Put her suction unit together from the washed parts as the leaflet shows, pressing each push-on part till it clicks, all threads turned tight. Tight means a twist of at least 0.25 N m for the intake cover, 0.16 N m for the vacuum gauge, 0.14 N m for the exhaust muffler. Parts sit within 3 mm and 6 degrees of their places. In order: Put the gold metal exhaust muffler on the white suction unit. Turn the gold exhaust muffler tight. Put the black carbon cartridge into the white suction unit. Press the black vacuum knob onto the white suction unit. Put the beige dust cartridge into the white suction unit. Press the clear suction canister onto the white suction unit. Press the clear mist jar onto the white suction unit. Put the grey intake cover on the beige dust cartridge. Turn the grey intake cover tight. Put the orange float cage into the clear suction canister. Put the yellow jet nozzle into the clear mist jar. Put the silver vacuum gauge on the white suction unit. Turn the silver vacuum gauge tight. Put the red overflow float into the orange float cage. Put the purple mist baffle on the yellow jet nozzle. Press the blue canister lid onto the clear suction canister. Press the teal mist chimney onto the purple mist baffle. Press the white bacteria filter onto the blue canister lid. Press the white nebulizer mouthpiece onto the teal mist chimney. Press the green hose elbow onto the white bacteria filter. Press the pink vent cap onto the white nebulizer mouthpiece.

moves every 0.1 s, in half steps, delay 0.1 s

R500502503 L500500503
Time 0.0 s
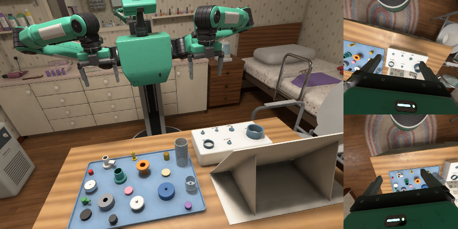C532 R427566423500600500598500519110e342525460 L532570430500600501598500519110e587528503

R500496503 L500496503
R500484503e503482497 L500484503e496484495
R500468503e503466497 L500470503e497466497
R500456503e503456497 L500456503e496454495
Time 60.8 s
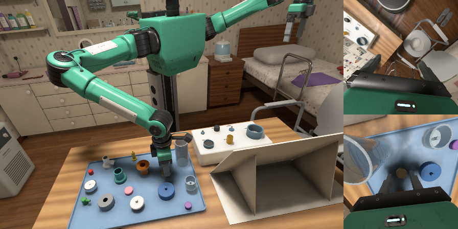C532 R487638368500600500514500401049e409543399 L628545456500600501579499562110e645503547

R498518501
R498510501
hold
R500500503
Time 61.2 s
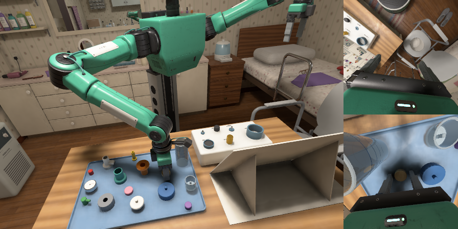C532 R486642368500600500514500401049e409544399 L628545456500600501579499562110e645503547

R500500503498500501482
hold
hold
hold
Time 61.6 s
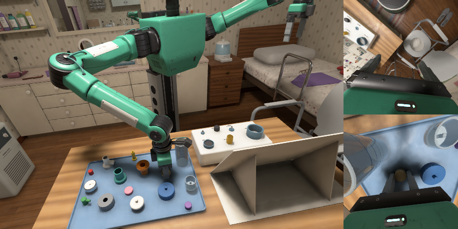C532 R486642368500600500514500401034e410544399 L628545456500600501579499562110e645503547

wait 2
R500494503
R500482503
R501456502e491482508
R501428502e485474510
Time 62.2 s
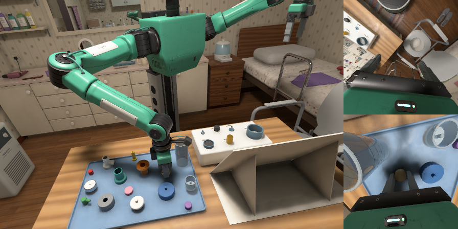C532 R486637368500600500514500401034e408543399 L628545456500600501579499562110e645503547

R501404502e476472514
R503394503e480478514
R511400507e492474506
R526416513
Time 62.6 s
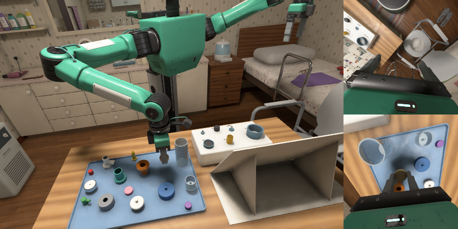C532 R487616369500600500514500401034e403537402 L628544456500600501579499562110e645504547

R559440525
R590462538
R613482548500500500500
R620496550e604476457
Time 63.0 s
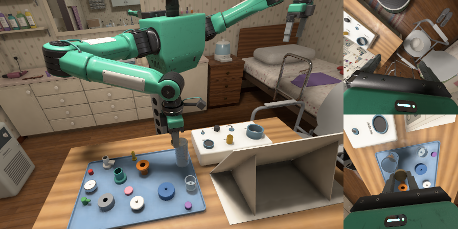C532 R504607376499600500514500401034e415533396 L629545456500600501579499562110e645504547

R617512549e612480461
R607522547
R585532539
R558536528
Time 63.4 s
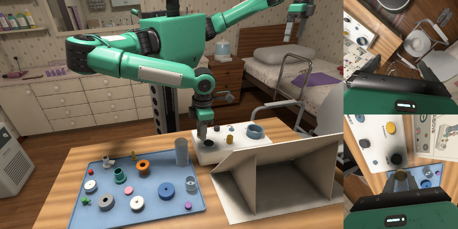C532 R527611385499600500514500401034e437531390 L629545456500600501579500562110e645504547

R528530516
R507522505
R498512501
hold
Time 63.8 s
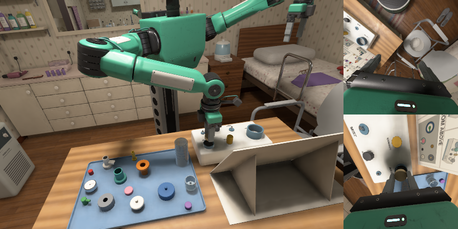C532 R531616387500600500514500401034e442533389 L629545456500600501579500562110e645504547

hold
hold
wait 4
R497502500
hold
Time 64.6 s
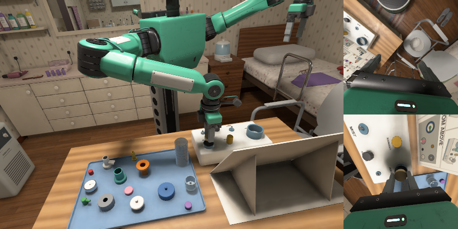C532 R531616387500600500514500401034e441533389 L629545456500600501579500562110e645504547

hold
hold
R498506501
R498512501
R498520501
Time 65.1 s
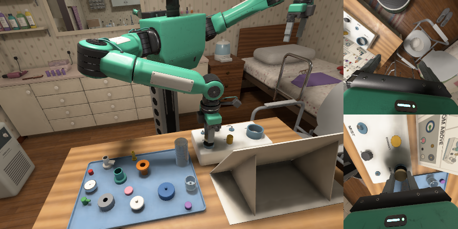C532 R530617386500600500514500401034e441534389 L629545456500600501579500562110e645504547

R500526500
R498524501
R498518501
hold
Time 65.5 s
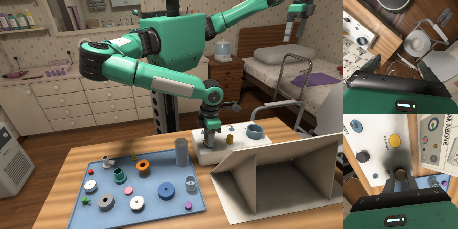C532 R530621386500600500514500401034e442536388 L629545456500600501579500562110e645504547

R498504501
hold
hold
R498504501500500500512
hold
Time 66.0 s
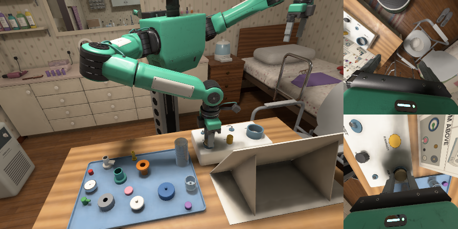C532 R530621386500600500514500401037e442536388 L629545456500600501579500562110e645504547

hold
hold
R500496503
R500492503
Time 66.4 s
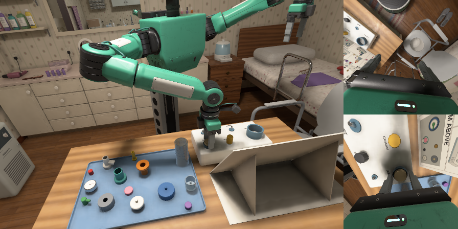C532 R530622386500600500514500401046e442536388 L629545456500600501579500562110e645504547

R490482500500500500504e494484502
R476466499
R454450494500500500516
R429444488
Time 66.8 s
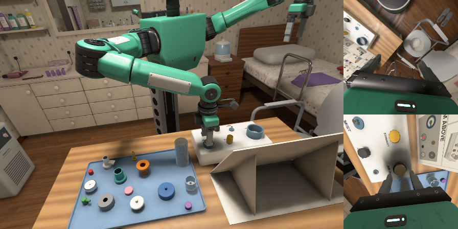C532 R525614385500600500514500401066e436533390 L629545456500600501579500562110e645504547

R411450485
R408462485
R423482488
R444502491
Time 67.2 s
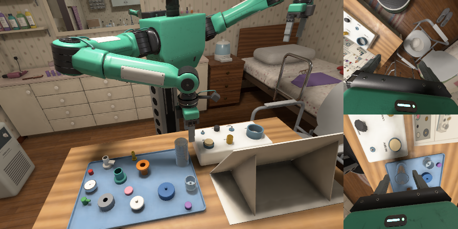C532 R507606382501600500514500401066e417532396 L628544456500600501579500562110e645504547

R468514495
R487518500
R497514503
hold
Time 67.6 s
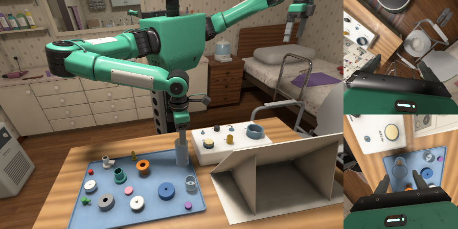C532 R503609381500600500514500401066e413534397 L629545456500600501579499562110e645504547

hold
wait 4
R500508503
R498516504e506494498
R499530506
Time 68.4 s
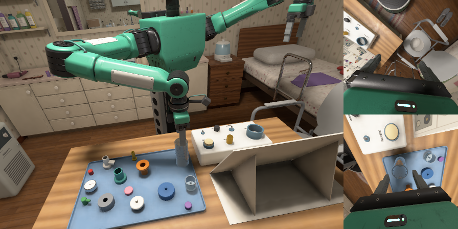C532 R503610381500600500514500401066e414534397 L629545456500600501579499562110e645504547

R499538506
R498542504
R498540504
R500530503
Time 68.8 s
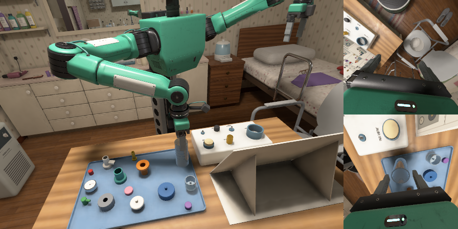C532 R503618382500600500514500401066e415536396 L629545456500600501579499562110e645504547

R500520503
hold
R500504503
R500502503500500500480
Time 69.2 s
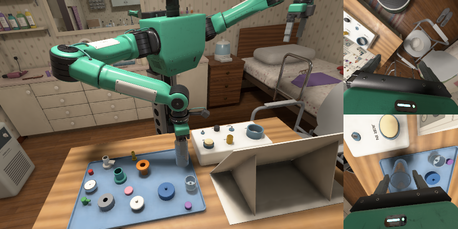C532 R503622382500600500514500401066e416537396 L629545456500600501579499562110e645504547

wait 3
R500500503
hold
hold
R500492503
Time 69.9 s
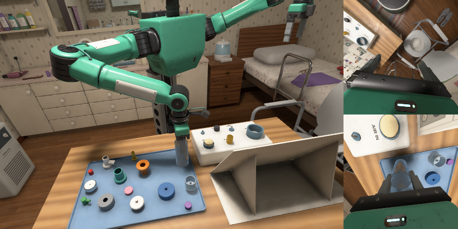C532 R503622382500600500514500401050e416537396 L629545456500600501579499562110e645504547

R500480503
R501454502
R504424502
R521398506e506464501
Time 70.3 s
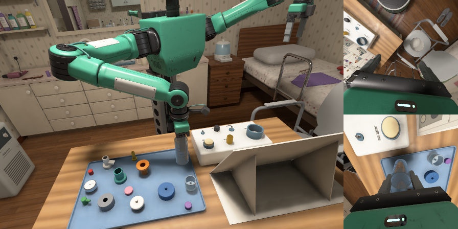C532 R503615382500600500514500401050e414535397 L629545456500600501579499562110e645504547

R543388512e529454492
R573396518500500500500e562450481
R599416520e590452474
R615438525e610454473
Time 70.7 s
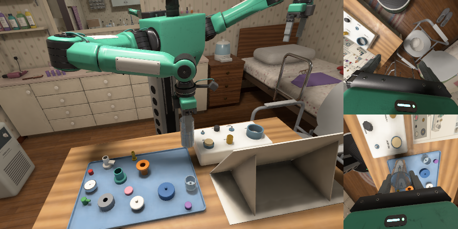C532 R514592384500600500514500401050e425525394 L628545456500600501579499562110e645504547

R625454527e623458478
R628470531
R629482529
R630494531
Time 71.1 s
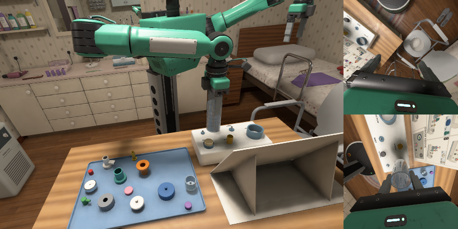C532 R541583390499600500514500401050e452518390 L629545456500600501579499562110e645504547

R632502530
R626512529e632500514
R615520525e620508518
R590528520e595512519
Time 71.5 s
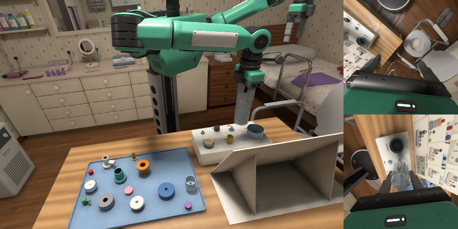C532 R569584396499600500514500401050e479518393 L629545456500600501579500562110e645504547

R563532514e568518514
R529528507
R506522501
R496512498
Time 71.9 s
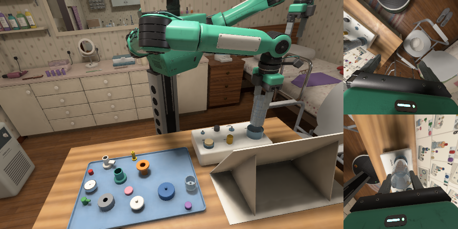C532 R581590399500600500514500401050e488521395 L629545456500600501579500562110e645504547

hold
hold
hold
hold
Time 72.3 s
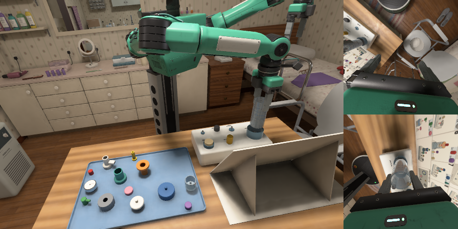C532 R581591399500600500514500401050e488522395 L629545456500600501579500562110e645504547

hold
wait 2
R498506501
R497512503
R497522503
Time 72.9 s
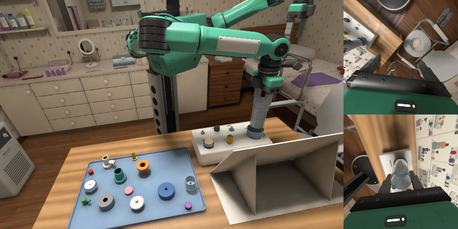C532 R581592399500600500514500401050e488522394 L629545456500600501579500562110e645504547

R497530503
R497536503
R497538503
R497536500
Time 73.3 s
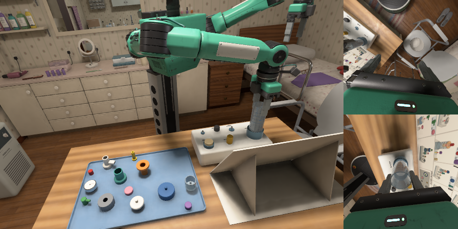C532 R580598399500600500514500401050e489526394 L629545456500600501579500562110e645504547

R496530501
R497522503
R498514501
R498506501
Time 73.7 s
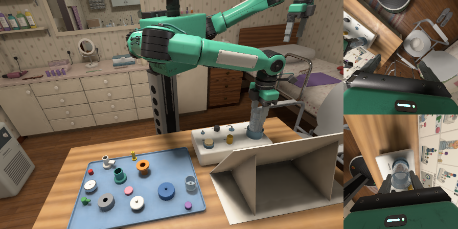C532 R580604399500600500514500401050e489528394 L629545456500600501579500562110e645504547

hold
R498502501
hold
R498502501500500500513
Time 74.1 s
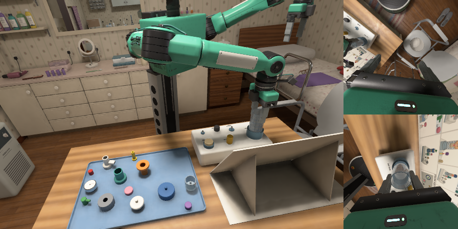C532 R580604399500600500514500401050e489529394 L629545456500600501579500562110e645504547

hold
hold
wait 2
R497494500
R497484500
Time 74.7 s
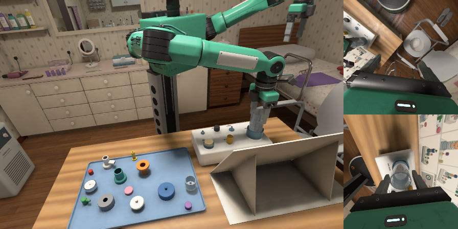C532 R580604399500600500514500401063e489528394 L629545456500600501579500562110e645504547

R497462500
R492444499
R470436485500498500500
R447442466500498500497
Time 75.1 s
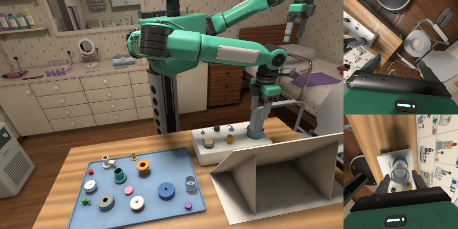C532 R579595398500600500514500401063e486523393 L629545456500600501579500562110e645504547

R418462446500498500500e425478486
R400484434500496500496e408490485
R392506430500494500500e405508484
R391520429501494502500e406514489
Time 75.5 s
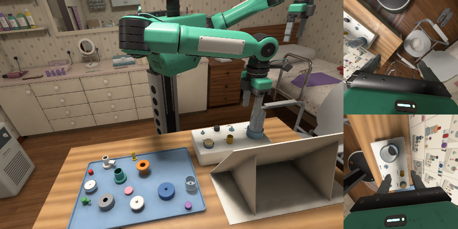C532 R562588386501600500517499401056e466521390 L629545456500600501579500562110e645504547

R392530430501496502500
R393536432500496500500
R395544433500494500500
R398550434498494501497
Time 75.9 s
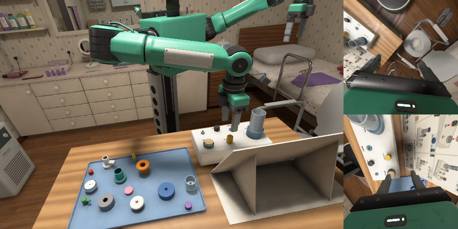C532 R539595371500600500521500402056e446527389 L629545456500600501579500562110e645504547

R403558437498494501500e440528505
R408566440e447524507
R415574445500496500500
R424580454500496500500
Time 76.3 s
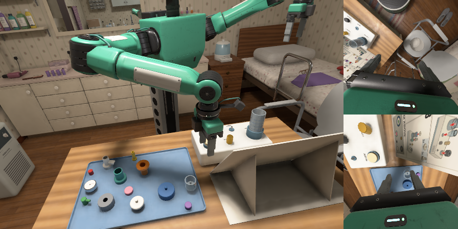C532 R519608357500600500524500403053e433533390 L629545456500600501579500562110e645504547

R445578467500496500500
R468570482
R487548493
R497526500
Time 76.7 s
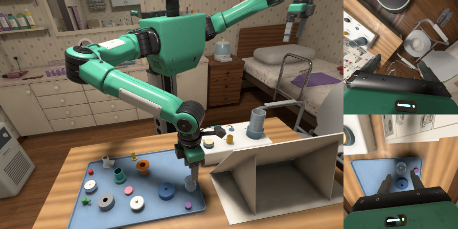C532 R509623350500600501527501404053e430540391 L628545456500600501579499562110e645504547

R501510502
R500504503
hold
hold
hold
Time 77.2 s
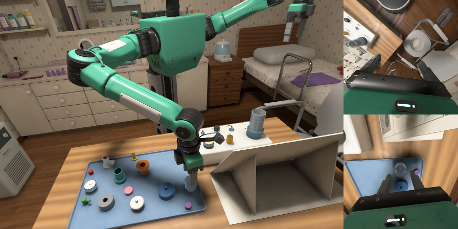C532 R509626350500600500527500404053e430540391 L629545456500600501579499562110e645504547

hold
hold
R501500504
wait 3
R500506503
R500512503
